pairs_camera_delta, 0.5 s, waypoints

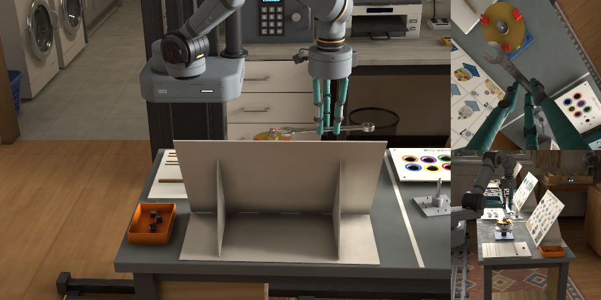R 249 -57 1506, 4 90 44, 1 -44 90, 30. Base. Camera 1593, -4 -89 -45

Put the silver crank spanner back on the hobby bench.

position x=+15 y=-10 z=+22 rotation rx=-1.3 ry=-33.5 rz=-16.4 grip=-30 | base forward=+0 left=+0 turn_left=+0.0
